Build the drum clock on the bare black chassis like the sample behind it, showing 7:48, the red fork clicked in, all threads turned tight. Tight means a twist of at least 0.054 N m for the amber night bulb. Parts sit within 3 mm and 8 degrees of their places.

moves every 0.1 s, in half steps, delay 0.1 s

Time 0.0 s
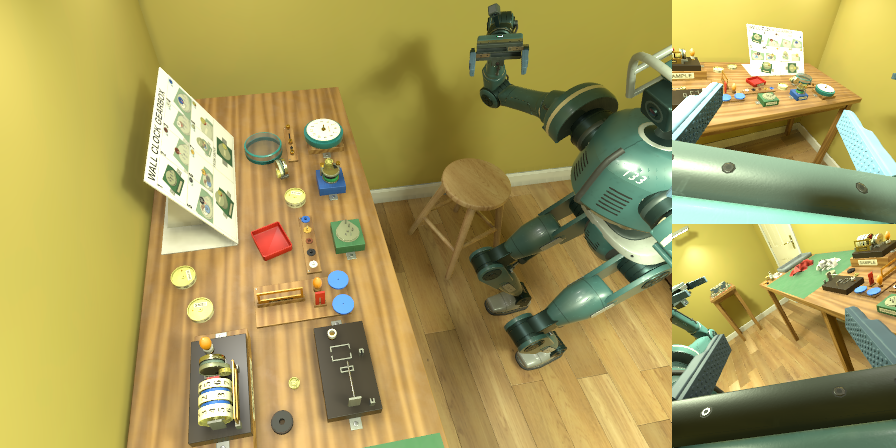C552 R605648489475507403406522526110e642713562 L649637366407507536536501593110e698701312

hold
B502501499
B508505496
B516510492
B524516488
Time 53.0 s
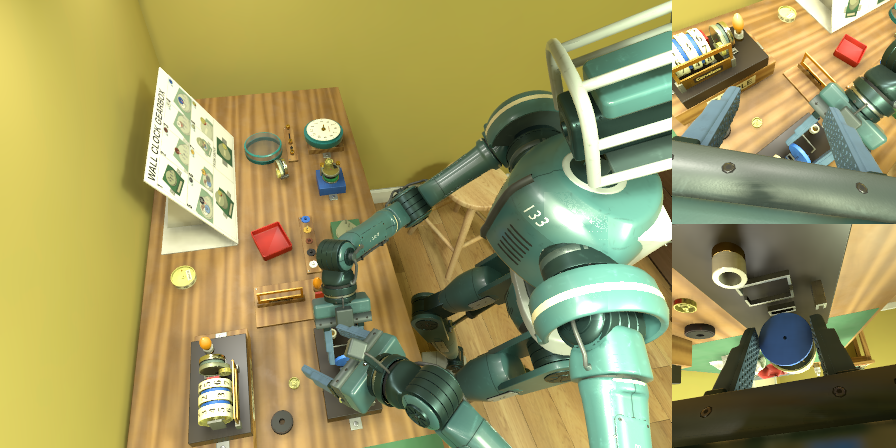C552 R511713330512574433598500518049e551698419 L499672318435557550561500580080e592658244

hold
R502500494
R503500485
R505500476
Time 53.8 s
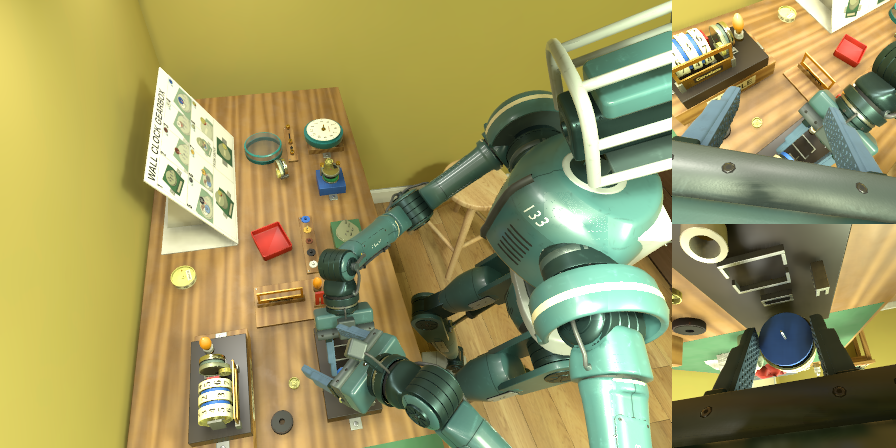C552 R512713324512573433598500518049e551696415 L499672318435557550561500580080e592658244

hold
hold
R500500500500500500510
hold
hold
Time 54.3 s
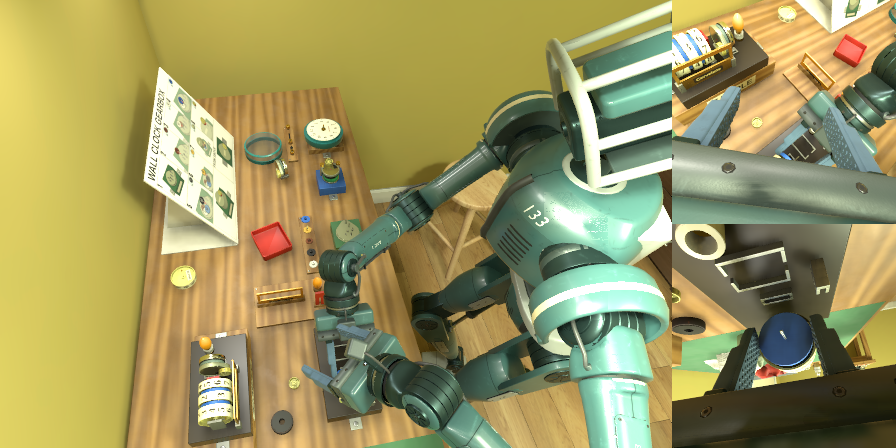C552 R512713324512573433598500518050e551696415 L499672318435557550561500580080e592658244

hold
hold
hold
hold
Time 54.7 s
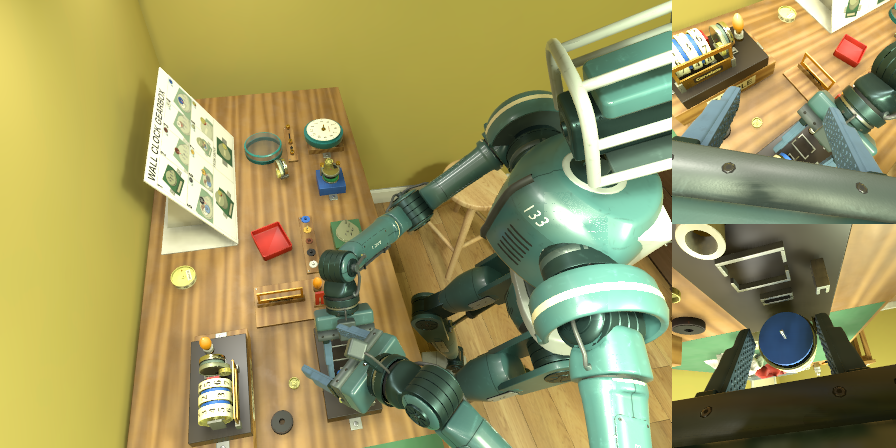C552 R512713324512573433598500518059e551696415 L499672318435557550561500580080e592658244

hold
R499494504
R499490512
R495480524500498503500
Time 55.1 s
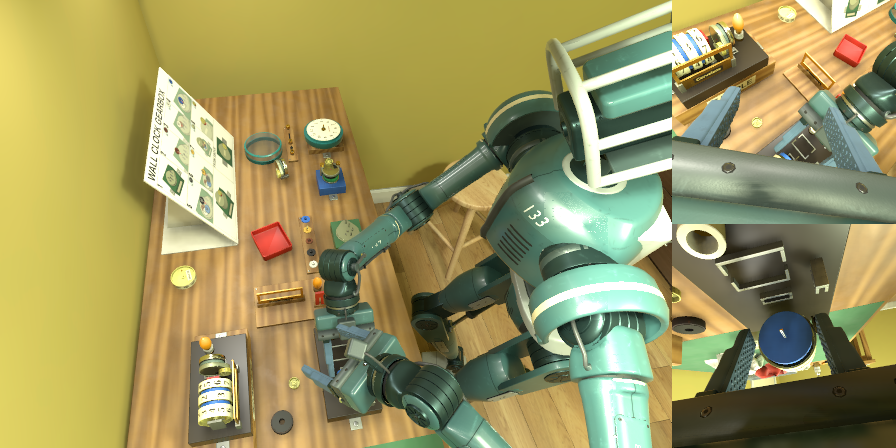C552 R512712324512573433598500518059e551696415 L499672318435557550561500580080e592658244

R495476536502494507477
R494474555506482519500
R494478575506472532500
R492486591508460546500
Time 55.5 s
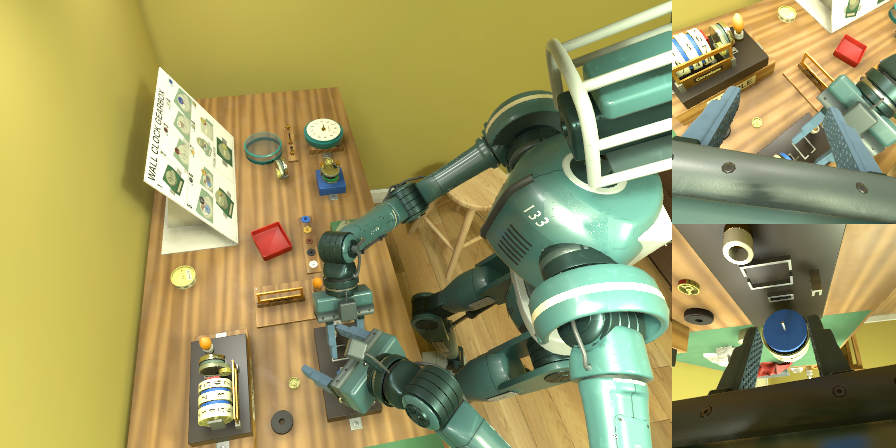C552 R511707333510576436596509526040e549696420 L499672318435557550561500580080e592658244

R492494601510452557500
R493496604514448562500e500500592
R493496607514446565500
R492496606513444564500
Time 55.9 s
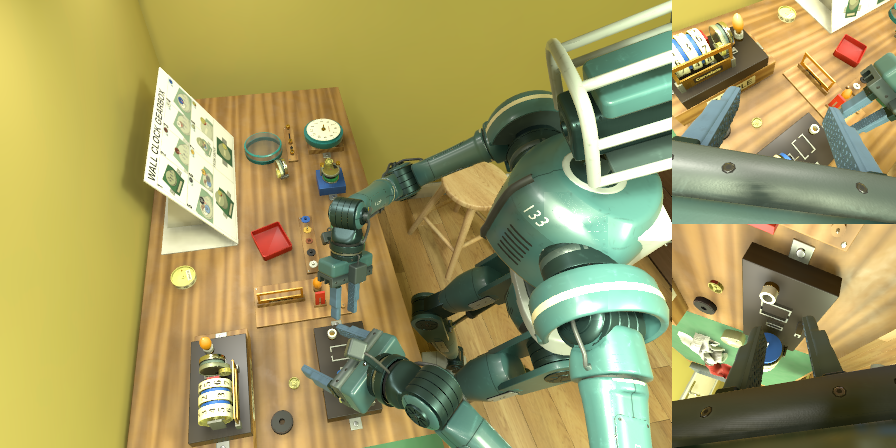C552 R509705355497583444571541557036e547695438 L499672318435557550561500579080e592658244

R490496607513444564500
R493494604513446564500
R494494602513446564500
R491492603513446564500
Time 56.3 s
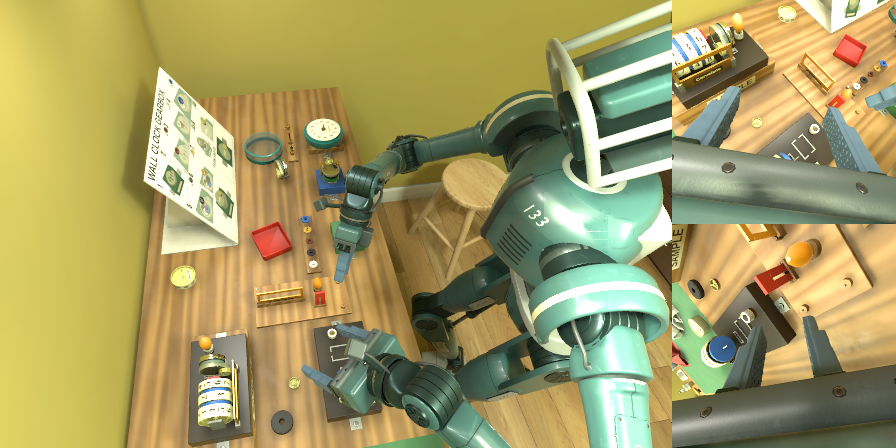C552 R508704379477581447512557581036e554693466 L499672318435557550561500579080e592658244

R491492603513446564500
R491492603513444564500
R492492601513444564500
R492490601513446564500
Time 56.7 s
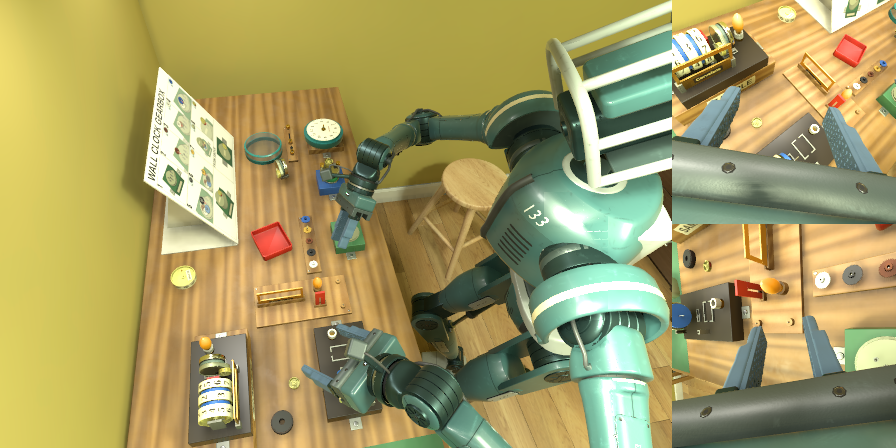C552 R506702398464574443463545581036e565689484 L499672318435557550561500579080e592658244

R495490601511446566500
R495492591510452560500
R496492576510460550500
R496494552507470535500
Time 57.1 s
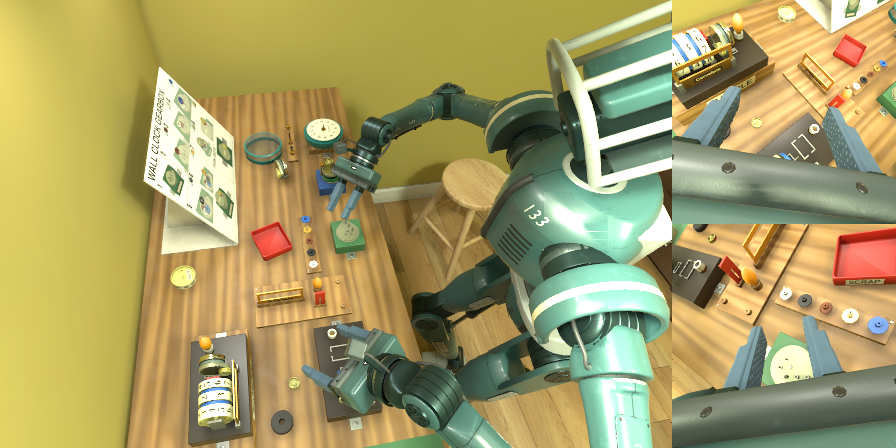C552 R505700420456560433421509560036e587678503 L499672318435557550561500579080e592658244

R497496530503482522500
R498500516502492511500
R501500506502496504500
hold
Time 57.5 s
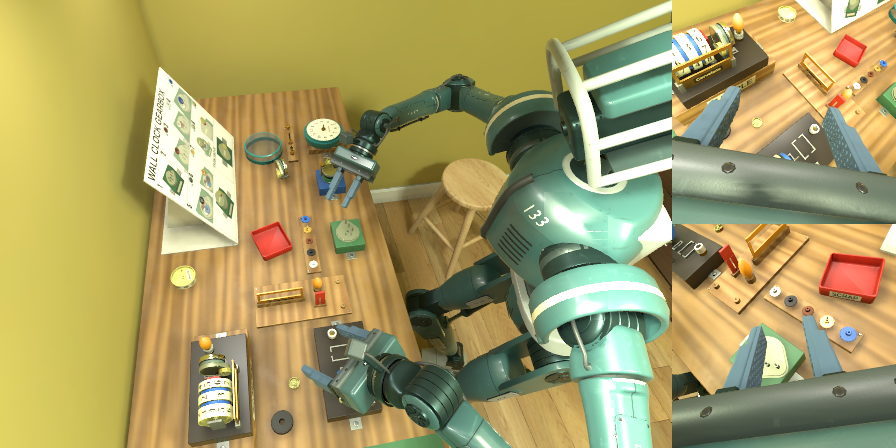C552 R505699424456557431416500554036e590676505 L499672318435557550561500580080e592658244

hold
hold
B504496504
B510489511
B519482520
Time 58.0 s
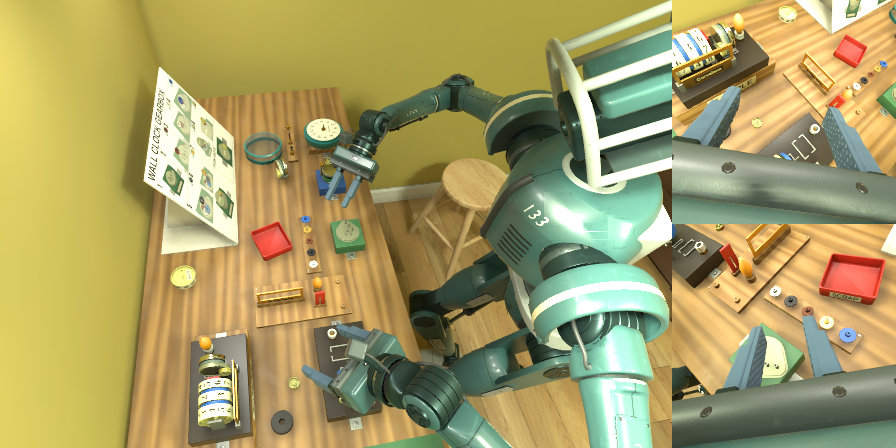C552 R504699424457557430415499552036e589676505 L499672318434557549560500580080e592658245

B526476527
R497502500 B532471532
B535468536
B536467537
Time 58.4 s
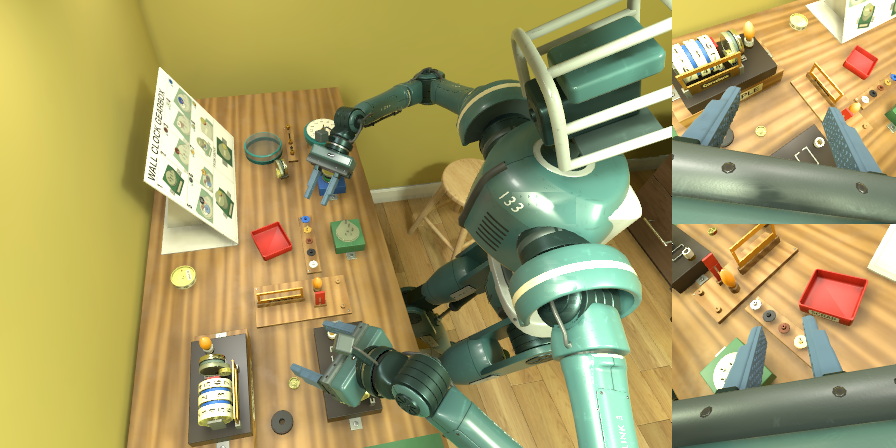C552 R490699425463557427411500545036e571676512 L493672319431557544553500585080e592658253

B535468536
B532470533
B528474529
B522480523
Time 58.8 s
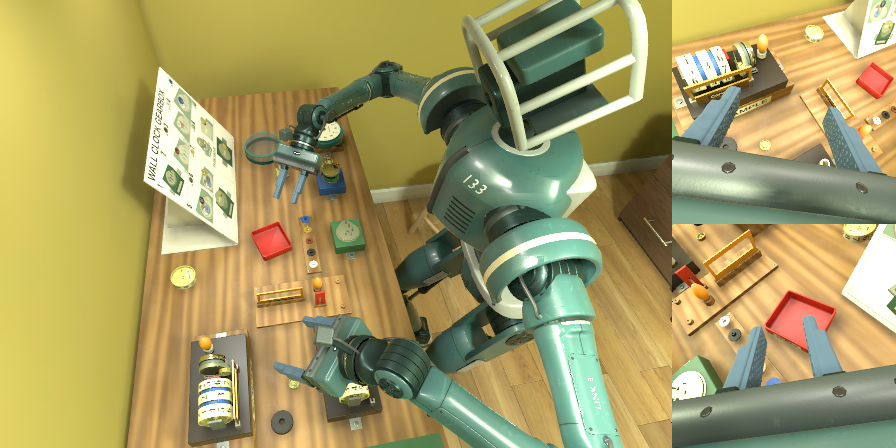C552 R469699425471557423406500535036e537676521 L485672320426557536544500590080e590658266

B515487515
B507494507
hold
hold
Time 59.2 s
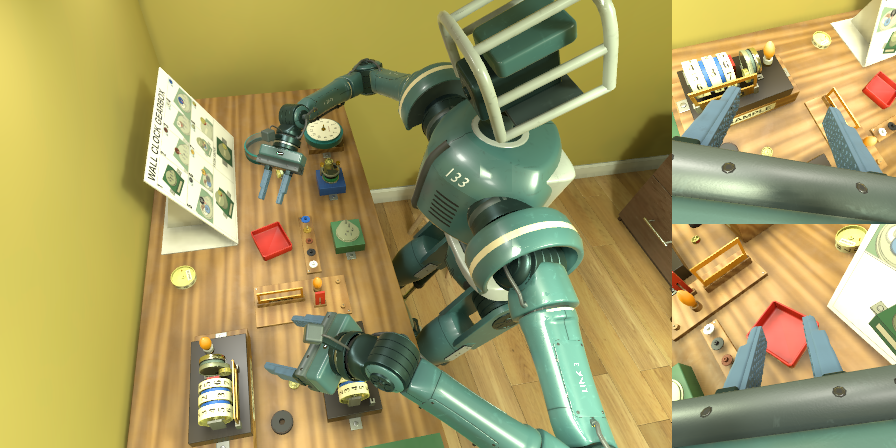C552 R464699425473557423405500533036e529676522 L482672320425557534541500591080e589658269

hold
hold
L500500500
hold
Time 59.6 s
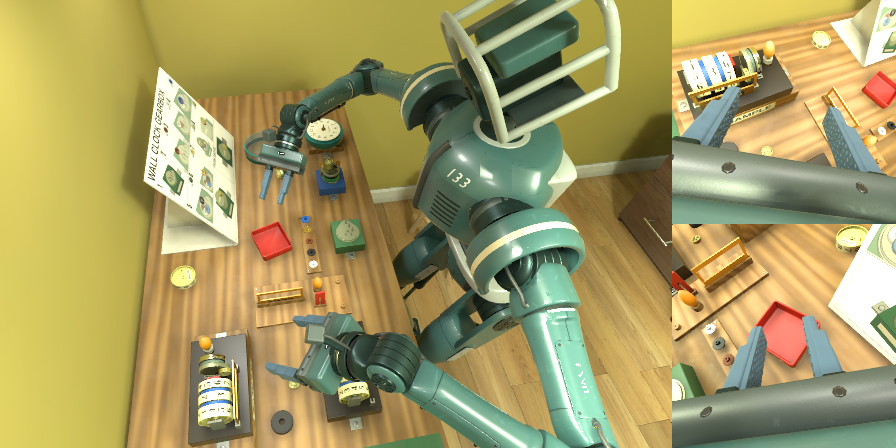C552 R465699424473557423405500533036e529676522 L483672320425557534541500591080e590657269

hold
L492506507500498500500
L484512515500496500500
L467522531500494497500
